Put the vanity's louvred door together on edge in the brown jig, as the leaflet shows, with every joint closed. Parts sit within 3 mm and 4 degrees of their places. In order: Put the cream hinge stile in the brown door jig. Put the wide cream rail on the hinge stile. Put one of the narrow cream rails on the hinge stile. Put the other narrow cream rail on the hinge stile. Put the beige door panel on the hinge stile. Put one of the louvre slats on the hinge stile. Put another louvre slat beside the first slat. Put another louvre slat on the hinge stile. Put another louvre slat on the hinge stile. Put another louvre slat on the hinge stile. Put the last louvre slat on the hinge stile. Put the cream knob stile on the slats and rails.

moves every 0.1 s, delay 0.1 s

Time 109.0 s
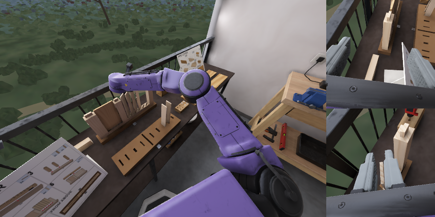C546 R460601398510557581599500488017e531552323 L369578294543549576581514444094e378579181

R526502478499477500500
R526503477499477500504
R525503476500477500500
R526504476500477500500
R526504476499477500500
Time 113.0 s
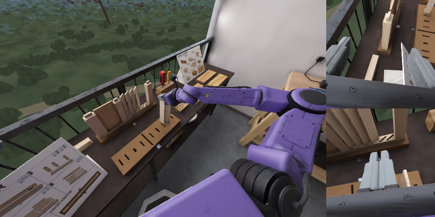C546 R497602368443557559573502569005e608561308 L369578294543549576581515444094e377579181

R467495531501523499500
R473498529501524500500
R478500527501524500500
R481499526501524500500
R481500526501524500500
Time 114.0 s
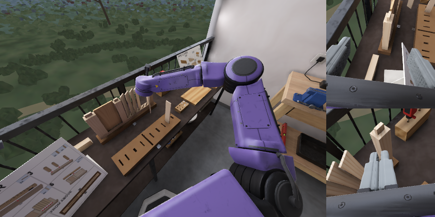C546 R477600392496558582600500505005e556545325 L369578294543549576582515444094e377579180

R470501533500522500500
R467502534501518500500
R469503530501512501500
R478502520501507501500
R489501511
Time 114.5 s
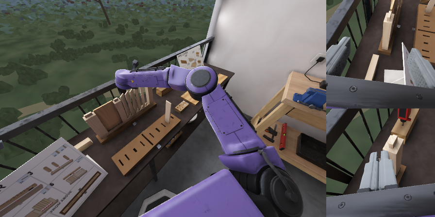C546 R466601404515558580598500482005e534551324 L369578294543549576582515444094e378579180

hold
hold
hold
R500500501
hold
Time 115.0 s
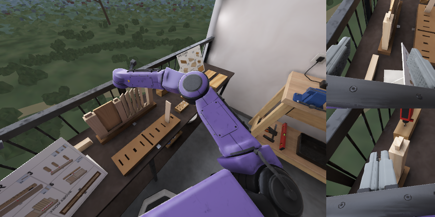C546 R464601406516557580598501481005e528555323 L369578294543549576581515444094e377579180

hold
hold
R501502500
R501504500
R501506500
R501507500
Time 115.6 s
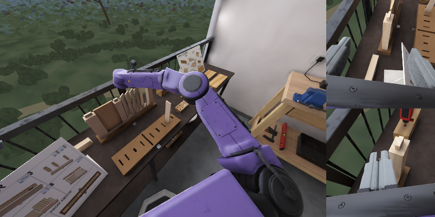C546 R464602406516557580598501481005e528555323 L369578294543549576581515444094e377579180

R501507500
R501507500
R500507501
R500508500
R500507500
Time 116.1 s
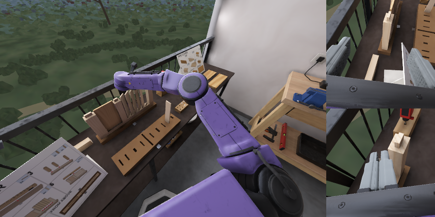C546 R464605406516557580598501480005e528556323 L369578294543549576581515444094e377579180

R500507500
R500507500
R500507500
R500506500
hold
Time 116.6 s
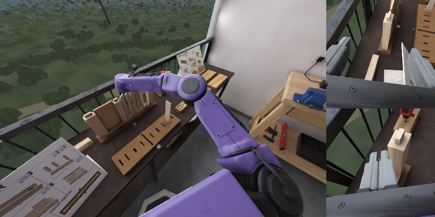C546 R464608406516557580598501480005e528558323 L369578294543549576581515444094e377579180

hold
hold
hold
R500501500500500500510
R500500500500500500508
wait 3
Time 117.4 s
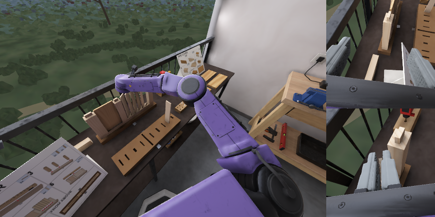C546 R464608406516557580598501480013e528558324 L369578294543549576581515444094e377579181

hold
R501498500
R501487499
R503476499500498500500
R510474494500492500503
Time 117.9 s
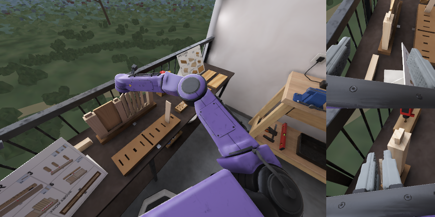C546 R464605406515557581598501481013e529556323 L369578294543549576581515444094e378579180

R518480488500486500504
R524490483500481500500
R527497481499478501500
R528502479499477501500
R527503478499477501504
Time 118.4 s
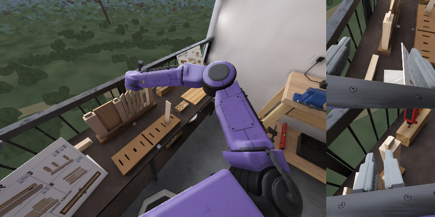C546 R471600401497557582600501503017e546549326 L369578294543549576581515444094e377579180

R527503478499477500500
R527504478499477500500
R527503478499476500500
R527504477499476501504
R527504477499476501500
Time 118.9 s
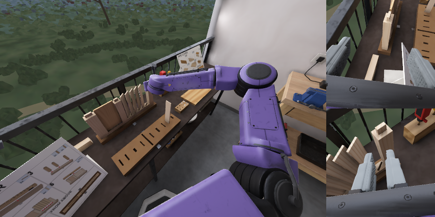C546 R483601391470558576594501535025e574549325 L369578294543549576581515444094e377579180

R528504477499477501500
R528504476499477500500
R529504475500477500503
R535507472500479501500
R540510470500483501500
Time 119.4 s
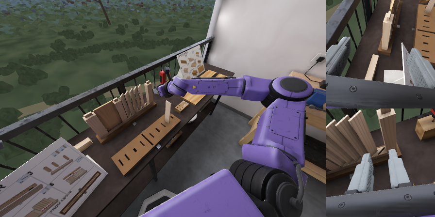C546 R494602381447558562577502563028e597556316 L369578294543549576581515444094e377579180

R538512472499489501500
R531511477
R518507486
hold
R502502499
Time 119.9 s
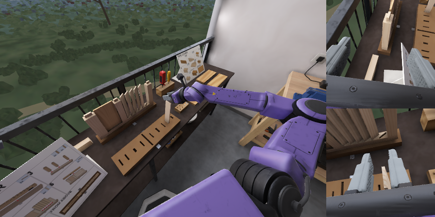C546 R507606372439557555569503572028e614567303 L369578294543549576581515444094e377579181

hold
hold
hold
hold
R500507499
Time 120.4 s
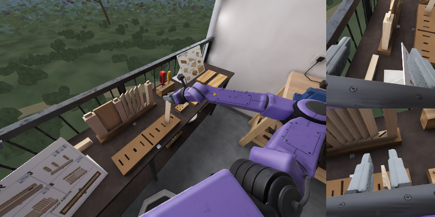C546 R507606372439557555569503572028e614567303 L369578294543549576581515444094e377579180

R500515499
R500521499
R500522499
R500516499
R500508500501499500500
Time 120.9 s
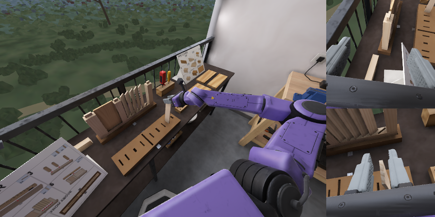C546 R507613371439557555569503572028e614568303 L369578294543549576581515444094e377579180

hold
hold
hold
R500500500500500500472
hold
hold
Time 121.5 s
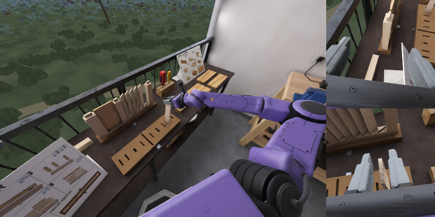C546 R507614372439557555568502573022e614568303 L369578294543549576581515444094e377579180

hold
R500498500
R500490500
R499479501500501500500
R494465505500503500500
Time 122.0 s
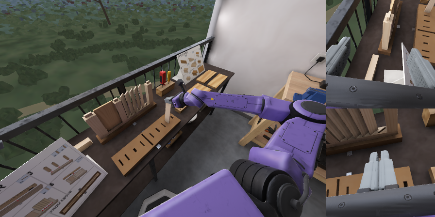C546 R507612372439557555568503573005e614568303 L369578294543549576581515444094e377579180

R487457511501507499500
R476464521501513499500
R468479529502518498500
R466492531502522499500
R469497530502523499500
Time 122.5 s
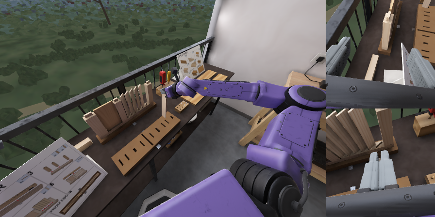C546 R498600380451558565580500560005e602556313 L369578294543549576582515444094e377579180

R474499527501524500500
R477499525501524500500
R479500524501525501500
R478499524501525500500
R479500524501525500500
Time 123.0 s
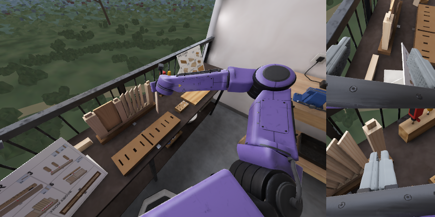C546 R489600390473557577595500532005e583549321 L369578294543549576582515444094e377579181

R479500524501524500500
R479501523500524500500
R478500524500524500500
R473501529500522500500
R468502535501520500500
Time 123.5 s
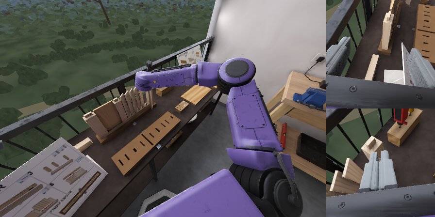C546 R479600402504558582600500495005e552547326 L369578294543549576582515444094e377579181

R468502534501515501500
R474502528501510501500
R484501517
R494500508501502500500
hold
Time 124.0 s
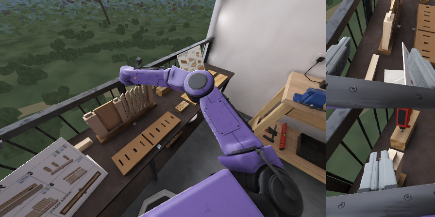C546 R470601412516557580598500481005e532555324 L369578294543549576582515444094e378579180

hold
hold
hold
R500502500
R501504499
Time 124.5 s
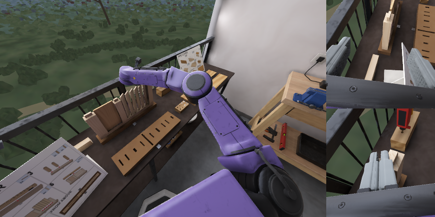C546 R469601412516557581598500480005e531556324 L369578294543549576581515444094e378579180

R501505499
R501507499
R500507500
R500508500
R500507500
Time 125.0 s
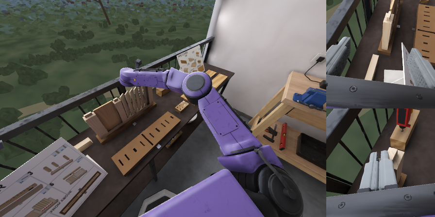C546 R469603412516557581598500480005e531557325 L369578294543549576581515444094e377579180

R500507500
R500507500
R500507500
R500507500
R501507500
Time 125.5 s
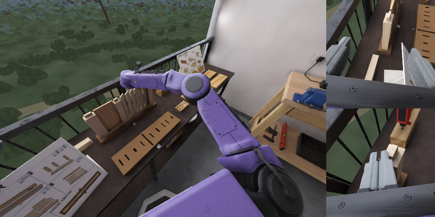C546 R469606412516557581598500480005e531558325 L369578294543549576581515444094e377579180

R501507500
hold
R500503500
hold
hold
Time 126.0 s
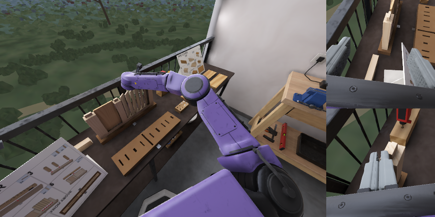C546 R469608412516557581598500480005e531559325 L369578294543549576581515444094e377579181

hold
hold
R500501500499500500510
R500501500499500500508
hold
hold
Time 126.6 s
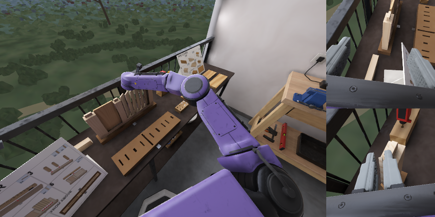C546 R469608412516557580598500480013e531559325 L369578294543549576581515444094e377579180

R501489500500500500512
R501472500
R501455500500500500540
R500446499500500500540
R500453499500500500540
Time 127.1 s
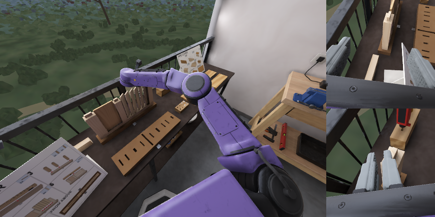C546 R470601412516557580598500481013e531556324 L369578294543549576581515444094e377579180

R500470499500500500540
R500487500500500500533
hold
hold
hold
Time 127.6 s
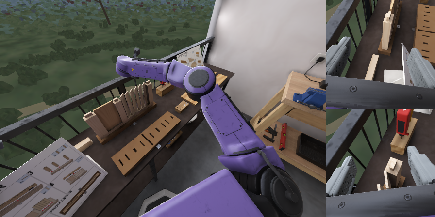C546 R469589412516557580598500481084e531551323 L369578294543549576581515444094e377579180

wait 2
R500499500
R499497502501499500500
R498493506504497500500
R497488510506493499500e504495500
R496483514509490499500e506491500
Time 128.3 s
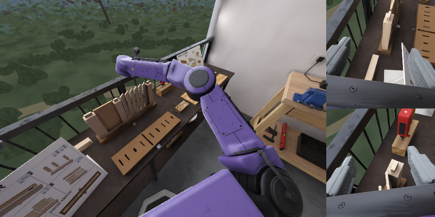C546 R469588413514556582598500482084e531551323 L369578294543549576581515444094e377579180

R494478517511487498500e508487498
R492474519512484497500e509485497
R490470520514480497500e511483497
R489468519514477496500e514482496
R489468516514475496500e516480495
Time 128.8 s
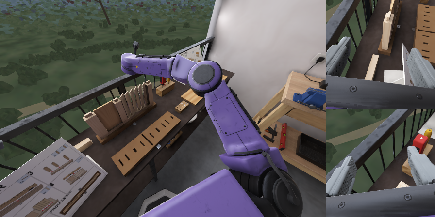C546 R466578420498541591600498504084e534546322 L369578294543549576581515444094e377579180

R491469513513473495500e518478494
R494473509511472494500e520477493
R500479504509471493500e522476491
R507485499506470492500e525476490
R519494495503470491500e528476489
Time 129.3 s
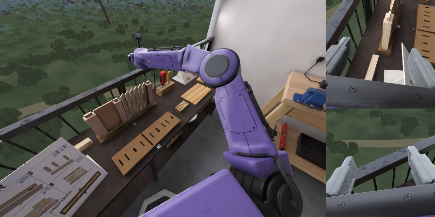C546 R463567425465527590591486540084e542537319 L369578294543549576581515444094e377579180

R533504492500471489500e533476488
R548515487497473488500e536477487
R560524481493475487500e538479485
R567530475490477489500e537481484
R569533468487478490500e535483483
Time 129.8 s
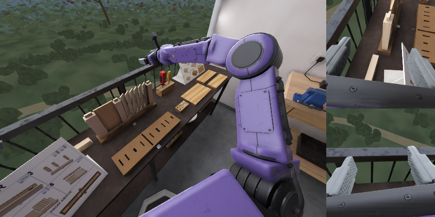C546 R482572419437538567563475574084e558526313 L369578294543549576581515444094e377579180

R567533462486480493500e533486483
R564531458485482495500e531489483
R559529456485483497500e528492484
R552525457485485498500e524494486
R544521459486487499500e520495489
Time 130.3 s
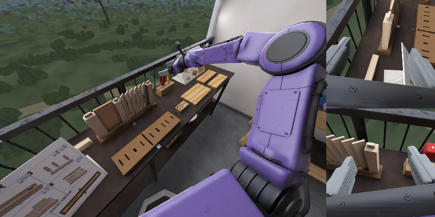C546 R505583404426552543542486590084e569522307 L369578294543549576581515444094e377579181

R536517464488489500500e517497490
R527513470491491500500e513498493
R519509478493494500500e509499495
R511506487496496500500e505499497
hold
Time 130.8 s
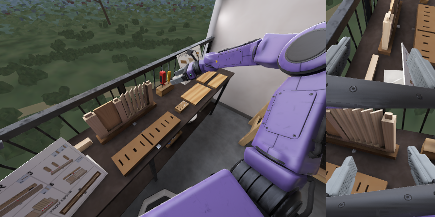C546 R518589391422557525530499595084e577521303 L369578294543549576581515444094e377579180

R502501498
hold
hold
B500500501
B500500506
B500500515
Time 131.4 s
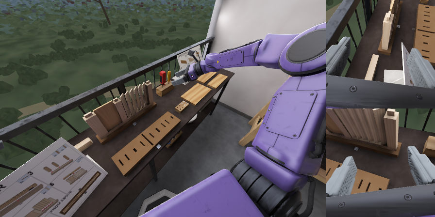C546 R519589390421557524529500596084e577521303 L369578294543549576581515444094e377579181

B500500526
R498500499 L499500499 B500500535
L498500498 B500500543
R498500499 B500500551
B500500559
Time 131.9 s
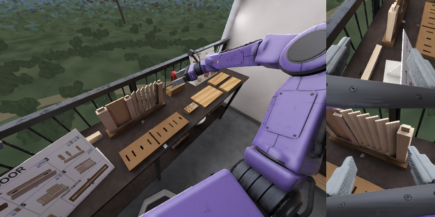C546 R519589390421557524529500596084e579521301 L369578294543549576581515444094e377579183

R499500500 L500500499 B500500565
B500500571
R499499500 B500500575
L499500499 B500500579
R499499499 B500500582
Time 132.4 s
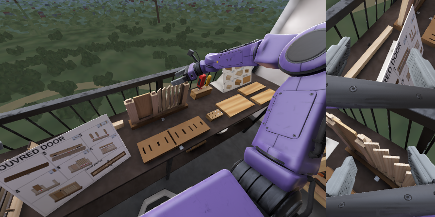C546 R518589390421557524529500596084e579521301 L369578294543549576582515444094e377579184

B500500585
B500500585
B500500584
R500500500 B500500583
B500500581
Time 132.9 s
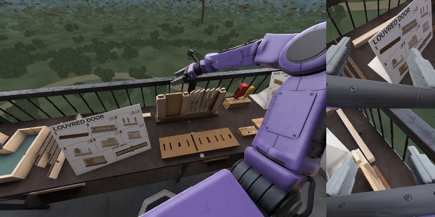C546 R518589390422557524529500596084e580521301 L369578294543549576581515444094e377579184

B500500578
B500500573
R501500500 B500500567
B500500560
R502500500 B500500553
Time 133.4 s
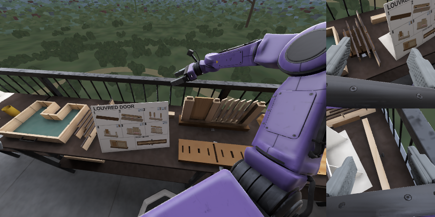C546 R518589390422557524529500596084e577521303 L369578294543549576581515444094e378579180

L502499501 B500500546
B500500538
R501500500 B500500529
R502500500 B500500519
L501500501 B500500510
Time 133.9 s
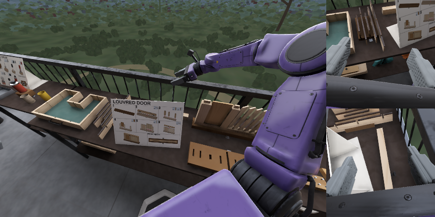C546 R518589390422557524529500596084e578521303 L369578294543549576581515444094e377579181

R503500500
hold
L501500501
hold
L500500500
